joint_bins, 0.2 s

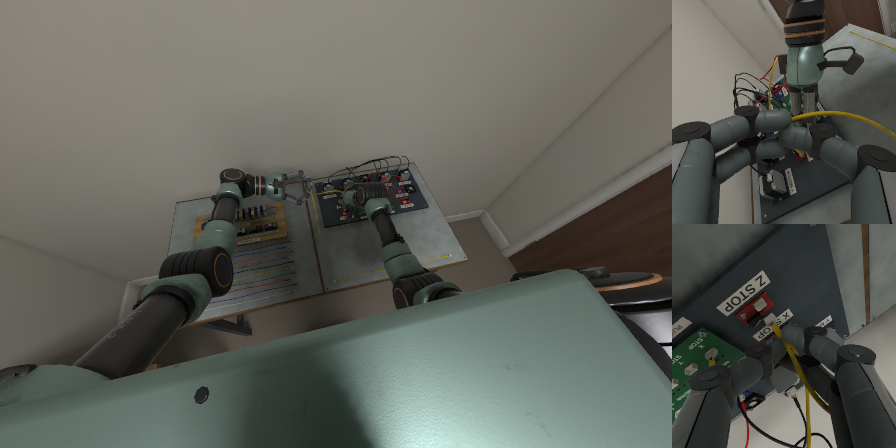R joints 15 -4 75 8 -60 -62, 617 -168 87, 50 18 -85, 39 83 40, 0, tips 0 -6 146, 12 6 147, -12 3 146. L joints 42 -5 37 69 -83 -50, 606 -41 233, -2 -95 -30, -76 21 -61, 0, tips 0 5 129, 12 -3 131, -12 -3 131. Torso joints 889. Base. Camera 121 -15 812, 50 -11 -86, -22 -98 0

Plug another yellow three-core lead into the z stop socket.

129 129 121 130 135 127 0 128 128 128 128 128 128 128 128 128 127 129 123 128 132 123 1 128 128 128 128 128 128 128 128 128 128 128 128 128
